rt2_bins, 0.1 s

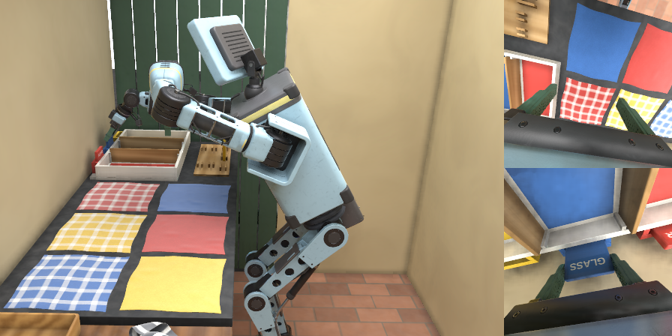R 767 -413 908, 54 1 -84, -1 100 0, 79. L 431 -30 1066, 0 0 -100, 0 100 0, 110. Base. Camera 165 1652 1569, -2 -93 -36, -100 1 3

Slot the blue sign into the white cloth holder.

0 128 128 126 128 128 128 95 128 128 128 128 128 128 0 128 128 128
